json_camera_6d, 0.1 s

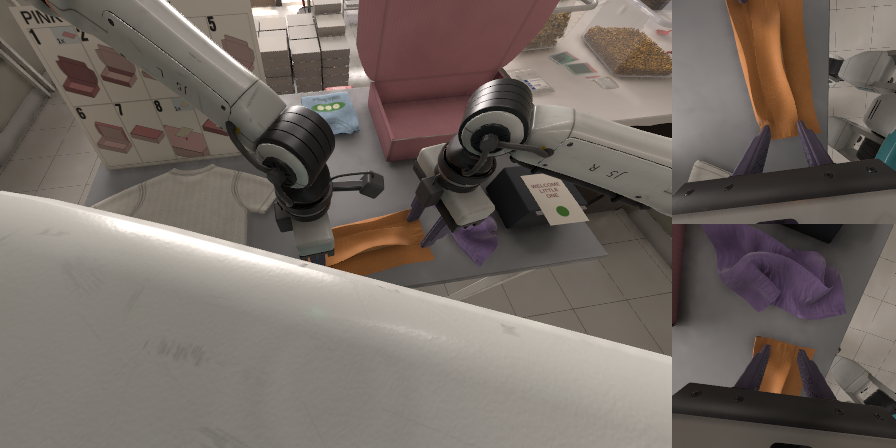R 171 10 488, 0 47 88, 30 84 -45, 50. L -39 50 465, 0 48 88, 22 85 -47, 50. Base. Head 15 62. Camera 1264, 0 -47 -88
{"right": {"position": [0.171, 0.010, 0.488], "rotation": [0.953, -0.268, 0.143, 0.303, 0.839, -0.452], "gripper": 0.050}, "left": {"position": [-0.039, 0.050, 0.465], "rotation": [0.975, -0.194, 0.106, 0.221, 0.854, -0.470], "gripper": 0.050}, "base": [0.000, 0.000, 0.000], "head": [0.263, 1.084]}

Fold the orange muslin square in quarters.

{"right": {"position": [0.170, 0.002, 0.481], "rotation": [0.926, -0.333, 0.177, 0.377, 0.815, -0.440], "gripper": 0.050}, "left": {"position": [-0.041, 0.043, 0.459], "rotation": [0.990, -0.126, 0.069, 0.144, 0.869, -0.473], "gripper": 0.049}, "base": [0.000, 0.000, 0.000], "head": [0.262, 1.083]}
